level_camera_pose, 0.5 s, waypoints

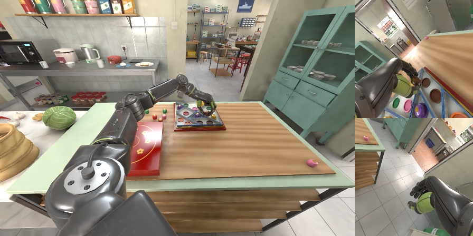R 504 247 -217, 0 100 0, 87 0 50, 15, tips 15 32 125, 21 62 125, 4 62 125, -12 62 122, -27 64 109. L 168 385 556, 31 95 -8, -92 32 24, 23, tips 15 -27 124, 24 -65 126, 6 -65 126, -10 -41 61, -21 -40 55. Base. Head 46 37. Camera 476, 0 60 80, 100 0 0
R626562196500600500587500550015t500500500i500500500m500500500r500500500l500500500 L542596389531595492408532524023t500500500i500500500m500500500r500500500l500500500 B500500500 E500500

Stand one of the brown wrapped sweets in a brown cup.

Ri500501500m500499500 L548596387532594489411533531008t500496500i500502499m500502499r500500501
